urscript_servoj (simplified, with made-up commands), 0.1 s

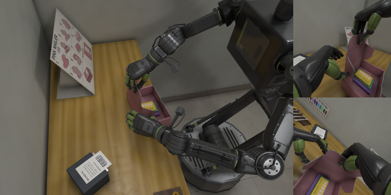R joints 60 8 -51 95 20 -92 44, 566 18 994, 17 1 -99, 97 19 17, 0, tips 14 39 124, 22 51 125, 4 51 125, -13 51 123, -29 51 110. L joints 38 39 -41 86 100 -38 -4, 557 95 917, -3 -76 -64, -90 31 -32, 60, tips 13 -9 124, 21 -84 126, 4 -84 126, -12 -85 122, -28 -87 109. Torso joints 414. Base. Camera 688 620 1680, -17 -62 -77, -97 23 4
right: servoj([1.0453, 0.1440, -0.8962, 1.6657, 0.3558, -1.6005, 0.7730])
right: rq_move(255)
right: set_thumb([0.014, 0.039, 0.124])
right: set_index([0.022, 0.051, 0.125])
right: set_middle([0.004, 0.051, 0.125])
right: set_ring([-0.013, 0.051, 0.123])
right: set_little([-0.029, 0.051, 0.110])
left: servoj([0.6682, 0.6760, -0.7126, 1.5087, 1.7379, -0.6630, -0.0778])
left: rq_move(96)
left: set_thumb([0.013, -0.009, 0.124])
left: set_index([0.021, -0.084, 0.126])
left: set_middle([0.004, -0.084, 0.126])
left: set_ring([-0.012, -0.085, 0.122])
left: set_little([-0.028, -0.087, 0.109])
set_torso([0.414])
set_base([0.000, 0.000, 0.0000])

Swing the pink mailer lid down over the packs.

right: servoj([1.0140, 0.1597, -0.9196, 1.7342, 0.3036, -1.6088, 0.8087])
right: set_thumb([0.015, 0.066, 0.111])
right: set_index([0.020, 0.038, 0.119])
right: set_middle([0.005, 0.044, 0.121])
right: set_ring([-0.012, 0.044, 0.120])
right: set_little([-0.025, 0.047, 0.108])
left: servoj([0.6643, 0.6604, -0.7290, 1.5180, 1.7093, -0.6402, -0.0534])
left: rq_move(90)
left: set_thumb([0.016, -0.007, 0.125])
left: set_ring([-0.012, -0.084, 0.122])
set_base([0.000, 0.000, -0.0003])
